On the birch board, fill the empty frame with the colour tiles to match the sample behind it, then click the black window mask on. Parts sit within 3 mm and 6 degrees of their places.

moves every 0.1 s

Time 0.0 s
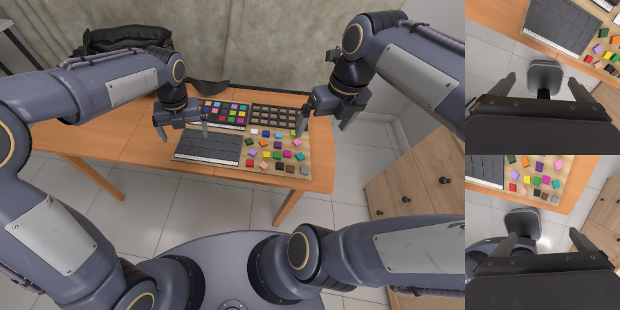C556 R555596336500600500598500518110e572529260 L462616346500600500598500518110e433532277

R500499499 L500499499
B505502495
B517508483
B531514468
B541518459
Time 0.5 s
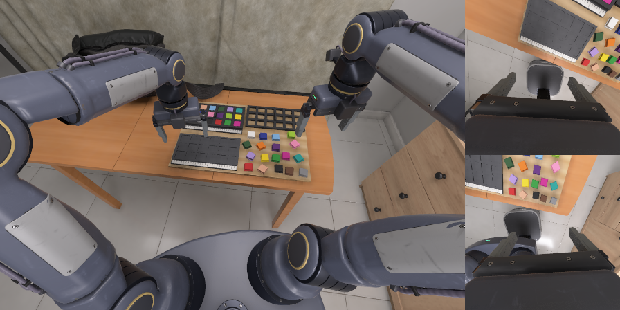C556 R555596336500600500598500518110e572529260 L462616346500600500598500518110e434532275

B543519457
B536516464
B520509478
hold
hold
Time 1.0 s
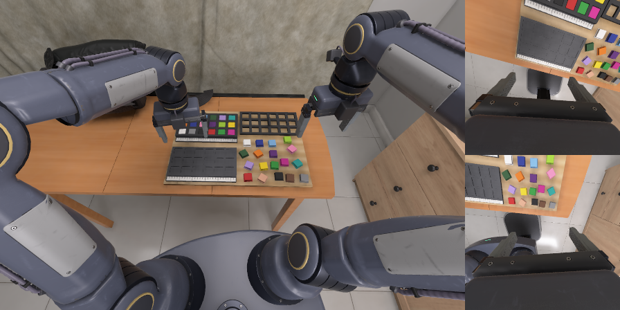C556 R555596335500600500598500518110e571529259 L462616345500600500598500518110e433532276

hold
hold
L498501501
hold
hold
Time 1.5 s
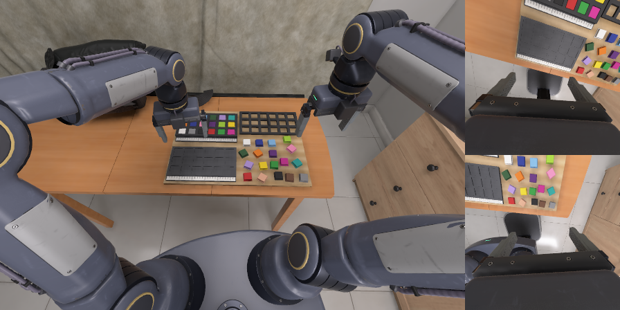C556 R555596336500600500598500518110e572529260 L462616345500600500598500518110e433532277

hold
hold
R499511500500500500460 L491500490
R499524502500499500460 L482499481
R499532502500492500460 L472499471
R499534503500485500500 L466499465
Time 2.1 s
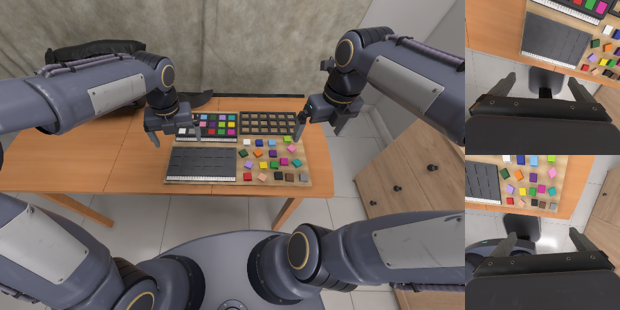C556 R554604337500600499598500522108e572529262 L456616339500600500598500518110e429530270

R500535502501481500460 L463500462
R499536503501480500460 L463499462
R500536503501480500461 L463499461
R499535503500480500500 L463500462
R499535502500480500500 L463500462
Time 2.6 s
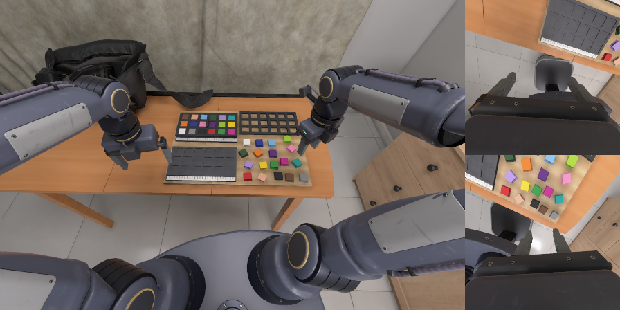C556 R554623339500600499584500554040e573530271 L437616320500600500598500518110e419529249

R500536502501480500500 L464499462
R500536501501481500500 L464499462
R500535502501481500500 L465500463
R499534502500481500500 L470500469
R500534501500481500500 L477500476
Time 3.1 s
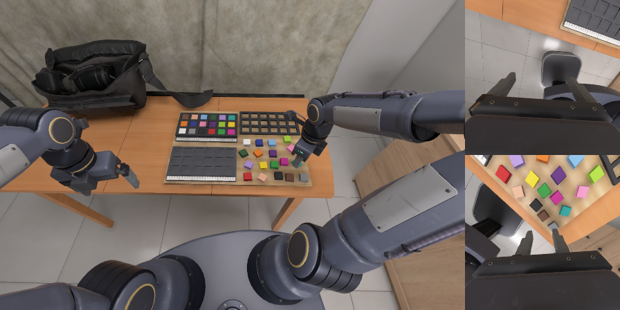C556 R554642340500600499560500580040e575533284 L420616302500600500598500518110e415533227

R500535502501480500500 L488499487
R500535501501480500500
R500536501500480500500
R500535500500481500500
R500529500501481500500 L500500499
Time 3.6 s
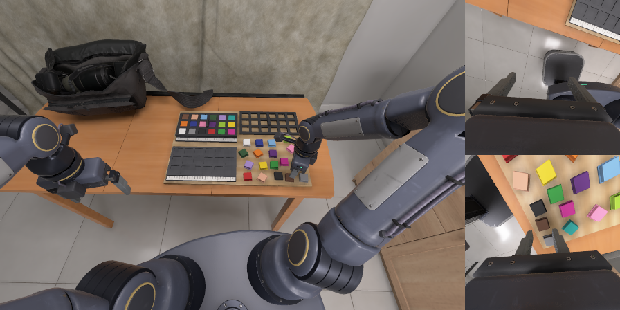C556 R554660341500600499529501596040e577540299 L416616298500600500598500518110e415533224

R500522499501482500500
R500511499501488500500
hold
hold
hold
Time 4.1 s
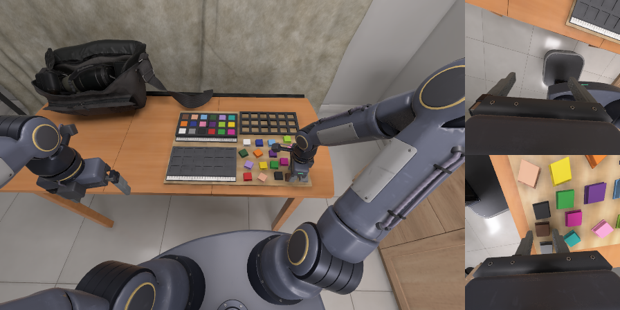C556 R554666341500600500511500599040e578543304 L416616298500600500598500518110e415533224

hold
L500499499
hold
R501498499
L500499499
R500499499
hold
R500501499
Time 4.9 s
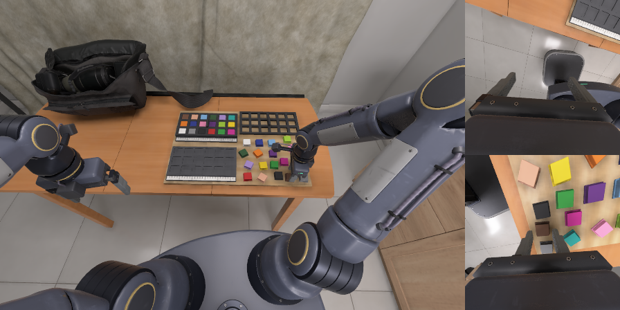C556 R554666341500600500511500599040e578543304 L416616298500600500598500518110e415533224

R500506499
R500512500499499500500
R500513500
R500510500
R500505499
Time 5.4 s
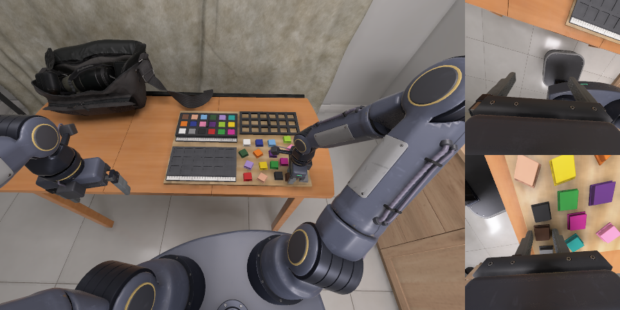C556 R554671341500600499511501599040e578545308 L416616298500600500598500518110e415533224

hold
hold
R500499499500500500460
hold
hold
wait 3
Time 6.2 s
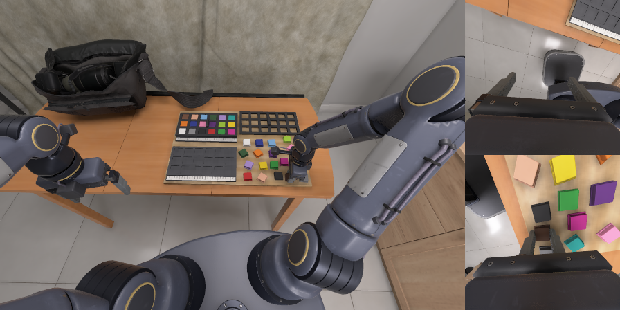C556 R554671341500600499511501599029e578546309 L416616298500600500598500518110e415533224

hold
hold
R499489499
R495479500501501500500
R479476504500507499500
R462481509500514499500e484496505
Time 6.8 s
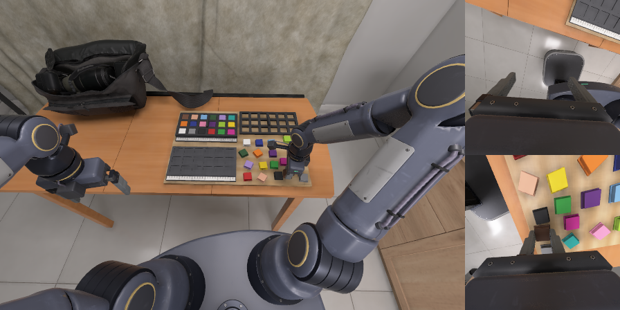C556 R548664343501600500517500599029e576542305 L416616298500600500598500518110e415534224

R451488513500518498500e478501518
R449494513500519499500e474505523
R447498513500519499500
R447500513500519499500
R447500513500519499500
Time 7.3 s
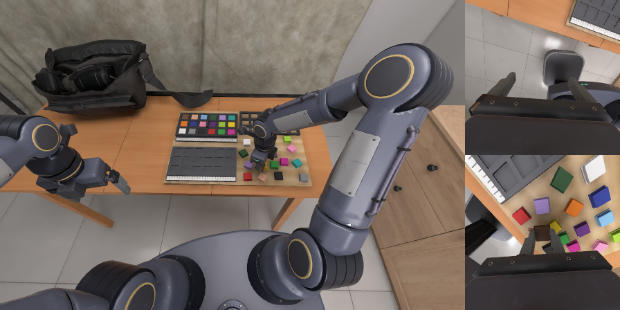C556 R522662349503600499548499588029e562544315 L416616298500600500598500518110e415533224

R447499513500519499500
R446499513500519499500
R446499514500519499500
R447500514500519499500
R448499513500518499500
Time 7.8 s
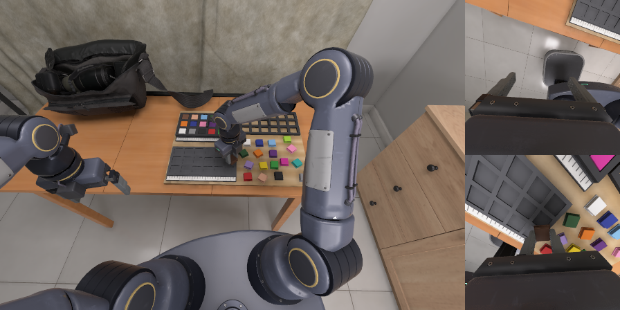C556 R495662356505600497575498566029e542550324 L416616298500600500598500518110e416534223

R448499513500518499500
R448499513501518499500
R447500513501519499500
R448500513500519499500
R449500513500518499500
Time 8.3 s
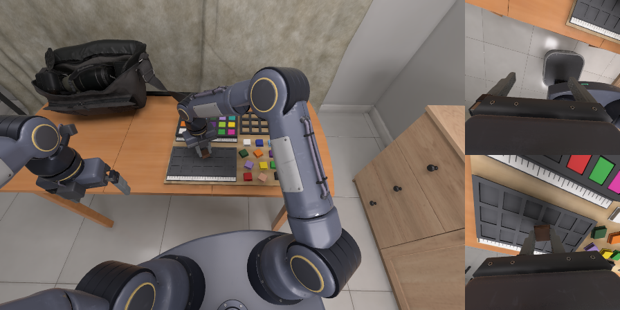C556 R467662363507600495592496538029e520560328 L417616298500600500598500518110e416534223

R448499513500518499500
R448500513501518499500
R449502513501519499500
R458506511501519499500
R470507508500517499500
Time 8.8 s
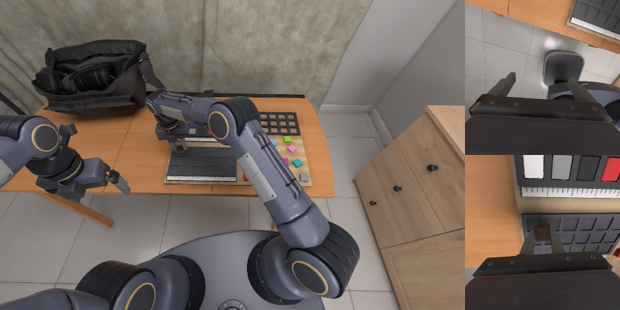C556 R443664368508599493600493506029e499578327 L417616298500600500598500518110e416534223

R484505504500511500500
hold
hold
R501499500500500500500
hold
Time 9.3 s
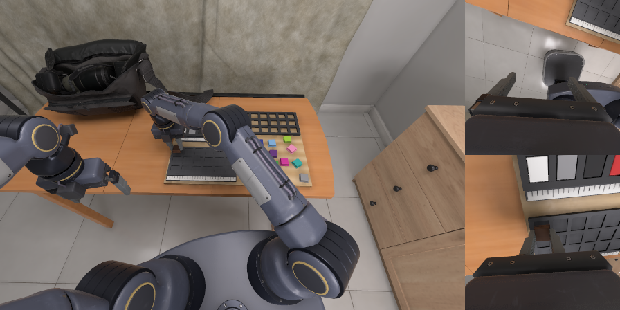C556 R440665369507599492600493500029e495584327 L417616298500600500598500518110e416534223

hold
L501499499
hold
R502499499
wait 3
R502505499501501500500
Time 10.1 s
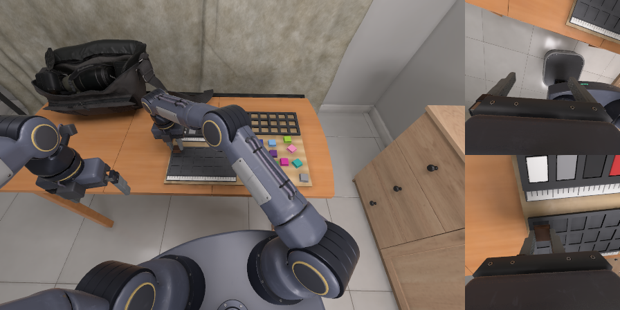C556 R440665369507599492600493500029e495584327 L417616298500600500598500518110e416534223

R502511500
R500509501
R498504503502500502500
R499502501505500505500
R501503499507500507500
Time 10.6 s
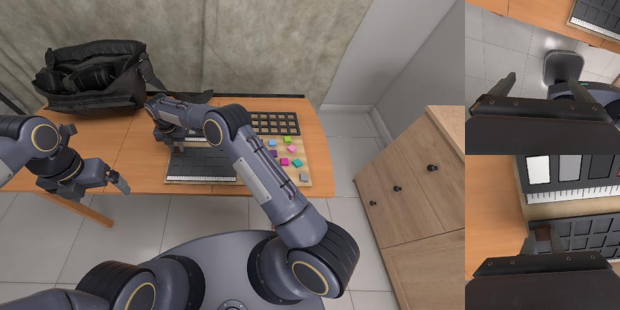C556 R440669370503600497600497499029e495583327 L417616298500600500598500518110e416534223

R502502499506500505500
hold
R501499499500500500500
hold
hold
R501499500500500500510
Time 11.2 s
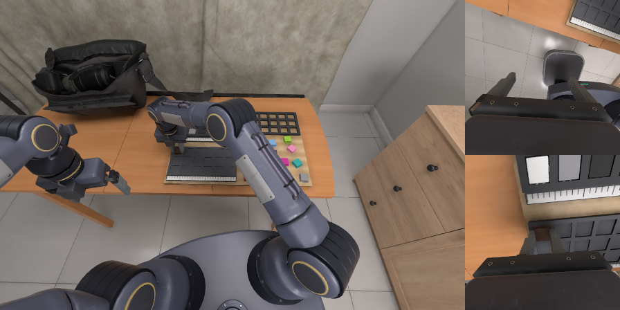C556 R440669370500600500600500499029e498579327 L417616298500600500598500518110e416534223

R501499500500500500506
hold
hold
hold
hold
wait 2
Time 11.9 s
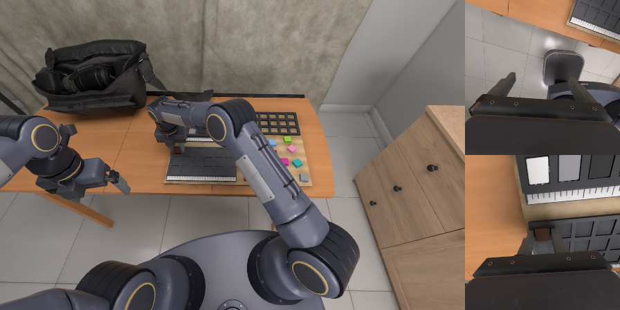C556 R440669370500600500600500499035e497579327 L417616298500600500598500518110e416534223

R503491498e506495501
R507483497500501500505
R525481491500504501500
R544487484500508500500
R557492480500511500500
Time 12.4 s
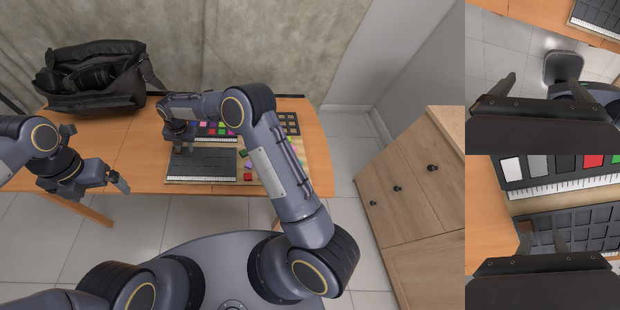C556 R452663366500600500600500491040e506568326 L417616298500600500598500518110e416534223

R557496479500512500500
R557498479500512500500
R558499479499511500500
R557500479499511500500
R558500480499511499500
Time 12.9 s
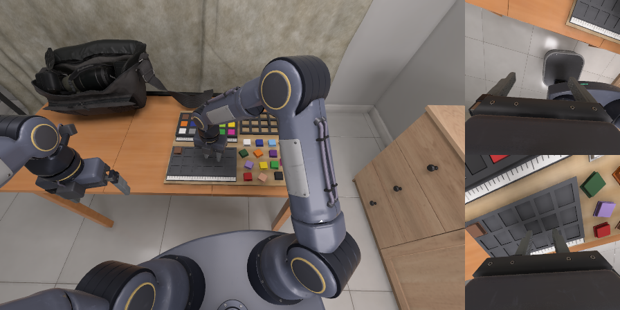C556 R481663356500600500596500471040e524551321 L416616298500600500598500518110e416534223

R557499479500511499500
R557499479500511500500
R556499479500511500500
R557500480499511500500
R558501480499511499500
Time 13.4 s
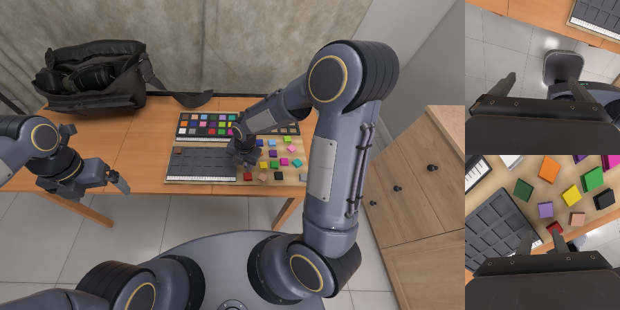C556 R510663346499600500588500453040e540541313 L416616298500600500598500518110e416534223

R555503481500511499500e530491487
R544507484500507500500
R532510488
R517508493
R506503497500500499500
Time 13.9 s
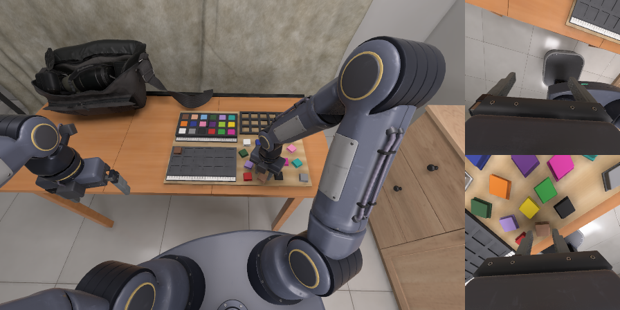C556 R527666340500600500584500446040e550539310 L416616298500600500598500518110e415534223

hold
hold
hold
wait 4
R500506499
R500511499
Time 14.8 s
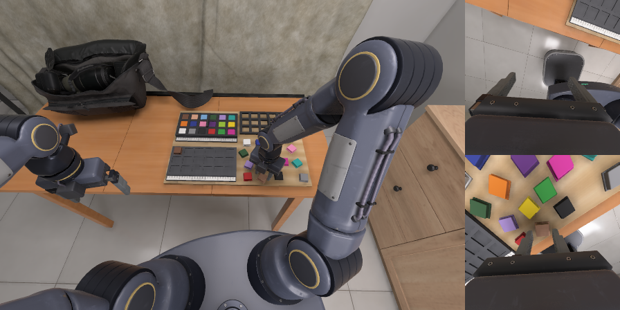C556 R527667340500600500584500446040e549539311 L416616298500600500598500518110e415534224

R501513499
R501509500
R501505499
R500501499
hold
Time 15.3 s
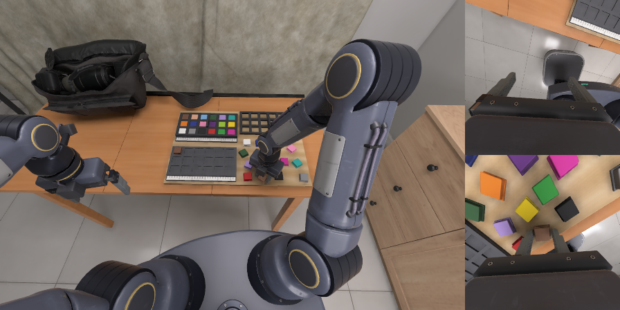C556 R527671340500600500584500446040e547541315 L416616298500600500598500518110e415534223

R500500499500500500460
hold
hold
hold
hold
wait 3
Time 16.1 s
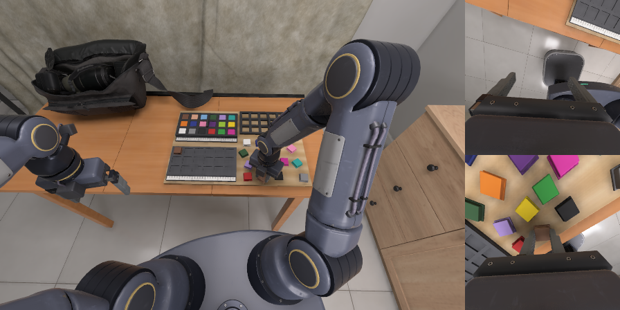C556 R527671340500600499584499446029e547542315 L416616298500600500598500518110e415534223

R500489500
R496479501
R481476507500496500500
R465481513499491500500
R454488518498489499500
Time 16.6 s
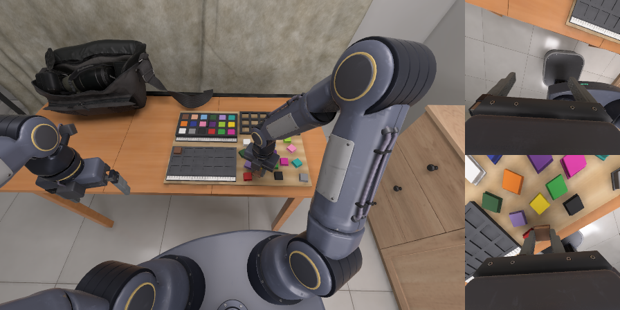C556 R520663343501600499587499451029e547539311 L416616298500600500598500518110e415534224

R450494519498489499500
R451498518498489499500
R451499518499489500500
R451499519499489500500
R452500519499488499500
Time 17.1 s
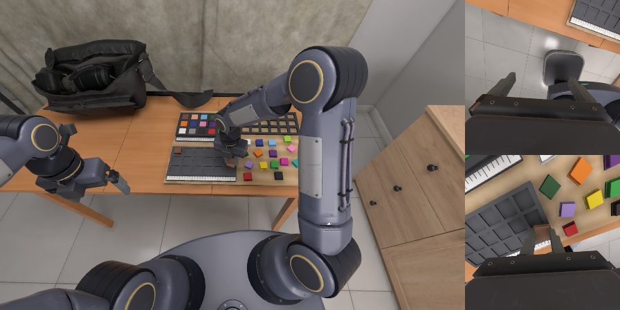C556 R494662353503600496595496469029e533546319 L416616298500600500598500518110e416534223

R451500519499488499500
R452499518499489500500
R452499518498489500500
R452500518498489499500
R452501519499489499500
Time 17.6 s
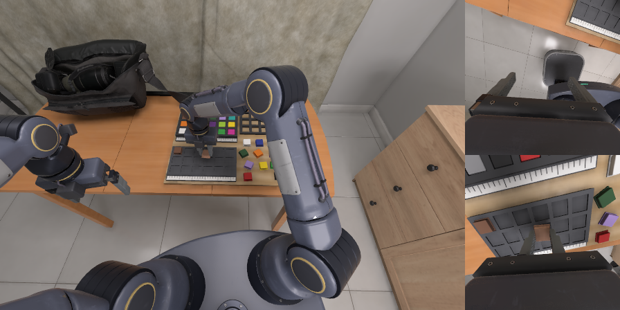C556 R469662362506600493599493489029e516559326 L416616298500600500598500518110e416534223

R453502519499490500500
R462505515500493500500
R472508511
R485505506
hold
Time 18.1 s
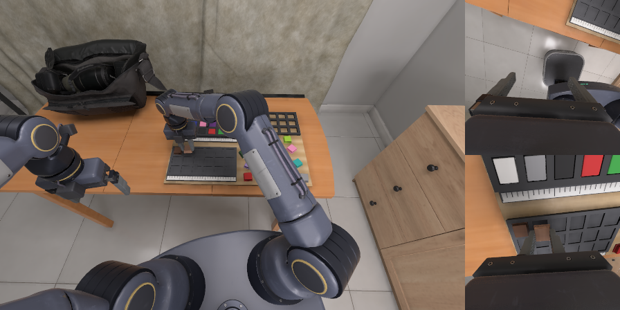C556 R451665369508599493600492500029e503574328 L417616298500600500598500518110e416534223

hold
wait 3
R502499500
hold
hold
hold
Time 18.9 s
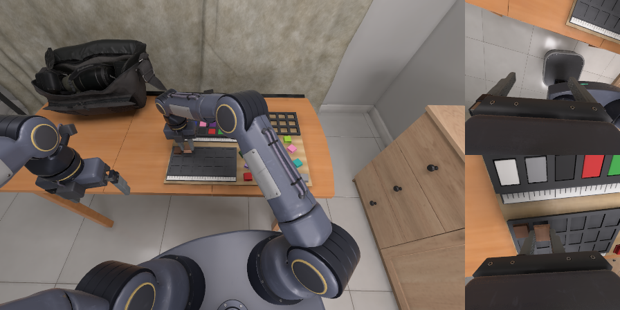C556 R452665369508599493600492499029e503574328 L417616298500600500598500518110e416534223

R501505500
R501511500499500501500
R500510501500500501500
R498505502501500502500
R498502501505500504500
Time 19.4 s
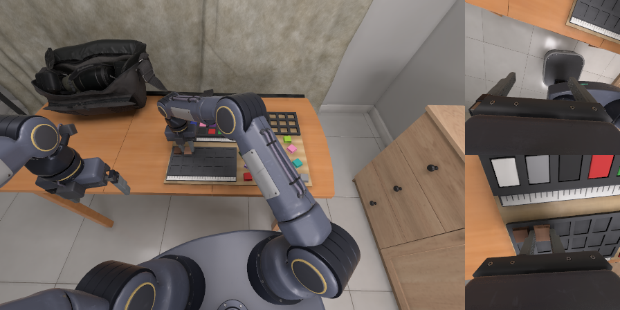C556 R451668370506600493600494499029e503576329 L417616298500600500598500518110e416534223

R501503500507500507500e512486500
R501501500506500506500
R501500500
hold
hold
R501499500501500500510
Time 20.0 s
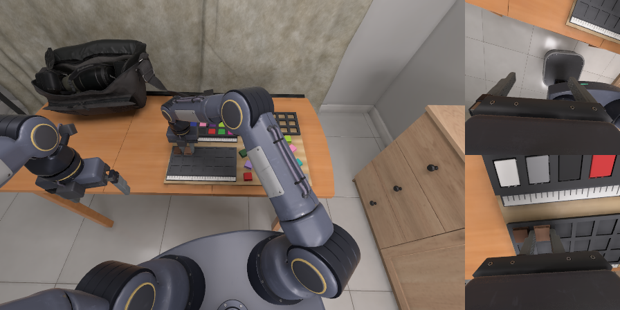C556 R451669370500600500600500499029e506572329 L417616298500600500598500518110e416534223

R501499500501500500506
hold
hold
hold
hold
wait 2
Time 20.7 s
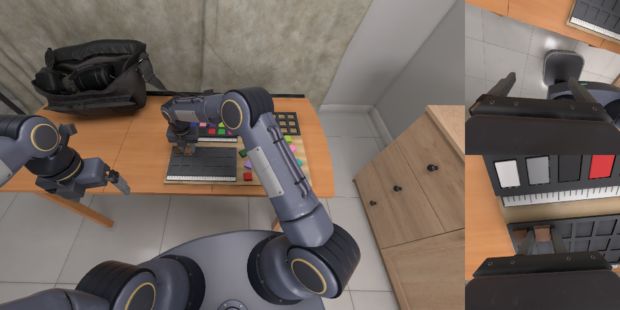C556 R451669370500600500600500499035e506572329 L417616298500600500598500518110e416534223

hold
R503491499
R508483500500500500505
R526481503500499500500
R545487505
R557493507500499500500
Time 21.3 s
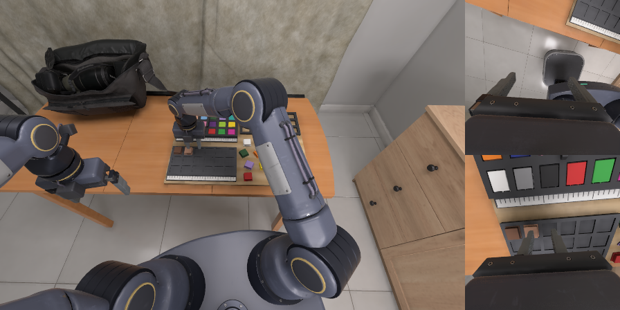C556 R461663371500600500600500500035e513565329 L417616298500600500598500518110e416534223

R559496507500498500500
R559498507
R559499507499498500500
R560500508e541491502
R560500508500498500500e540493501
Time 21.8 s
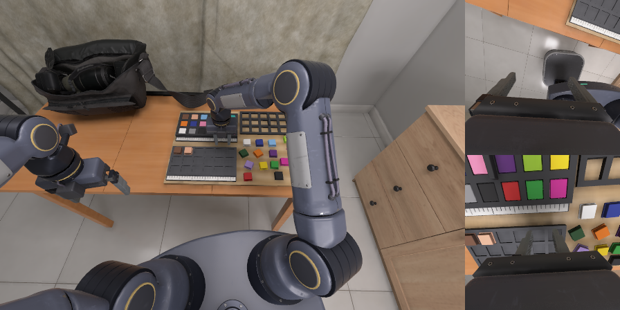C556 R490663376500600500600500503040e533557330 L416616298500600500598500518110e416534223

R559499507
R558499507500498500500
R559499507
R560500507500498500500
R559501507
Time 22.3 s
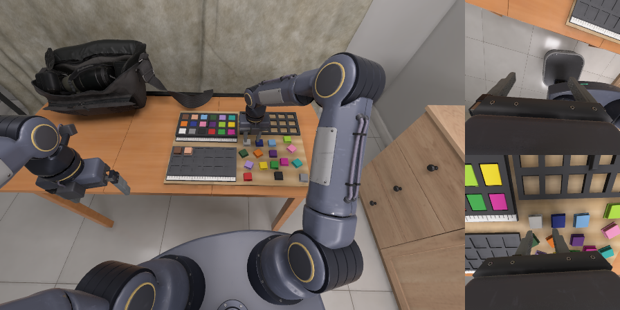C556 R520663380499600500600501506040e552554328 L416616298500600500598500518110e415534223

R557503507500498499500
R546507505
R534510504
R516507502
R506502500
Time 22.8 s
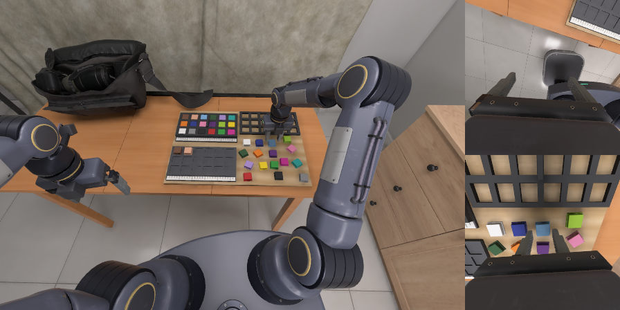C556 R541666383500600500600500508040e562556328 L416616298500600500598500518110e415534223

hold
R500499499
hold
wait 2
R499500499
hold
